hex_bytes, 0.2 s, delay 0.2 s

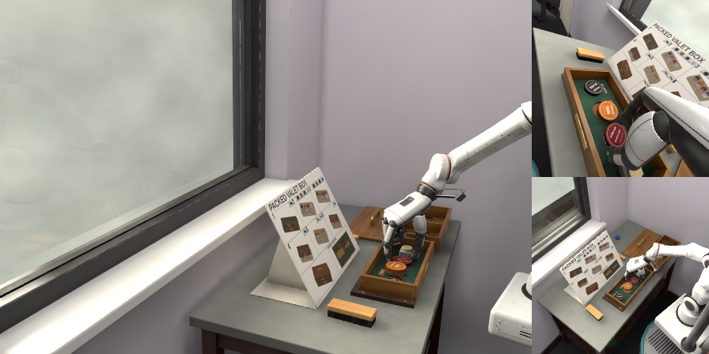R 412 660 1467, 1 100 -4, -97 0 -23, 34, tips 21 28 177, 21 104 178, 9 62 94, -14 59 85, -30 57 77. Base. Camera 703, 0 27 96, 100 -1 0

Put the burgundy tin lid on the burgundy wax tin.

800800800800800800B3D7FD77C80C7F888180D800800800800800800800800800800800800
